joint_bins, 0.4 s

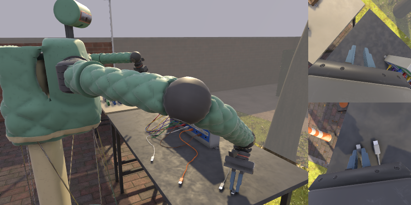R joints 91 61 -122 94 -95 89 -5, 662 -561 16, -39 -32 -86, -63 77 0, 13. L joints 151 90 -146 137 -117 89 -98, 564 506 315, 40 29 -87, 59 -81 0, 24. Torso joints 719. Base. Camera 151 -1140 590, 28 92 -28, 96 -29 -2

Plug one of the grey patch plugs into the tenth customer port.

143 132 126 143 120 138 112 0 126 128 130 128 128 128 128 55 128 128 128 128
